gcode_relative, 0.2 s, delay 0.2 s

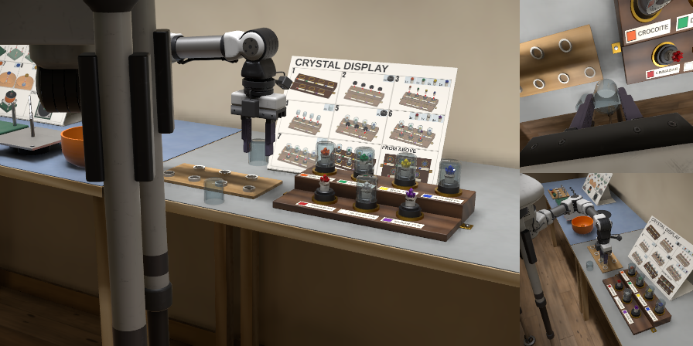R 450 -347 919, 0 0 -100, -51 -86 0, 43. Base. Camera -1148 -323 1355, 96 -2 -29, -2 -100 0

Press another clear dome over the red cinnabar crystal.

G91 G1 X-15.1 Y-39.8 Z8.3 A0.0 B0.0 C0.0 S33.4
